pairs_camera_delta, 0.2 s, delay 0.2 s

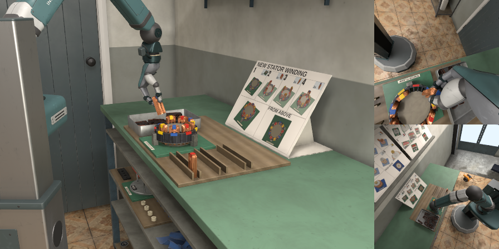R -105 -84 1308, 49 86 -11, -64 44 62, 7, tips 15 37 124, 24 59 125, 6 59 125. Base. Camera 462, -1 -96 -29

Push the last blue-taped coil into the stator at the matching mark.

position x=-1 y=+11 z=+9 rotation rx=+0.0 ry=-2.9 rz=-0.9 grip=-7 thumb thumb_x=+0 thumb_y=+7 thumb_z=-2 index index_x=+0 index_y=-4 index_z=-1 middle middle_x=+0 middle_y=-4 middle_z=-2 | base forward=+0 left=+0 turn_left=+0.0
